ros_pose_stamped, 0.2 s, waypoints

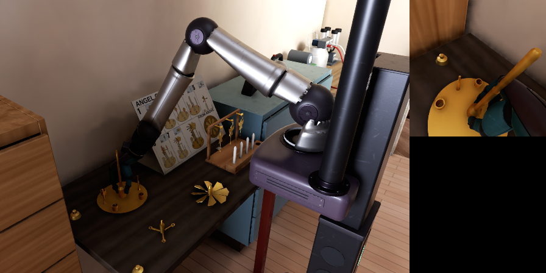R 568 262 31, -26 24 -94, 93 33 -17, 9, tips 14 30 124, 16 63 125, 7 45 63, -10 42 56, -22 41 51. Base. Camera -196 796 740, 53 -69 -49, -79 -62 2
pose: {position: {x: 0.5677, y: 0.2624, z: 0.0308}, orientation: {x: -0.577, y: -0.797, z: -0.022, w: 0.176}}
gripper: {position: 0.0094}
thumb: {thumb_x: 0.0145, thumb_y: 0.0298, thumb_z: 0.1243}
index: {index_x: 0.0160, index_y: 0.0630, index_z: 0.1252}
middle: {middle_x: 0.0067, middle_y: 0.0454, middle_z: 0.0625}
ring: {ring_x: -0.0102, ring_y: 0.0423, ring_z: 0.0561}
little: {little_x: -0.0217, little_y: 0.0414, little_z: 0.0508}
base: {forward: 0.0000, left: 0.0000, turn_left: 0.000}

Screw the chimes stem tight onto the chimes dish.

pose: {position: {x: 0.5671, y: 0.2624, z: 0.0308}, orientation: {x: -0.579, y: -0.796, z: -0.022, w: 0.176}}
gripper: {position: 0.0000}
thumb: {thumb_x: 0.0149, thumb_y: 0.0353, thumb_z: 0.1228}
index: {index_x: 0.0165, index_y: 0.0581, index_z: 0.1237}
middle: {middle_x: 0.0067, middle_y: 0.0455, middle_z: 0.0623}
ring: {ring_x: -0.0106, ring_y: 0.0420, ring_z: 0.0564}
little: {little_x: -0.0210, little_y: 0.0405, little_z: 0.0513}
base: {forward: -0.0001, left: -0.0002, turn_left: 0.000}
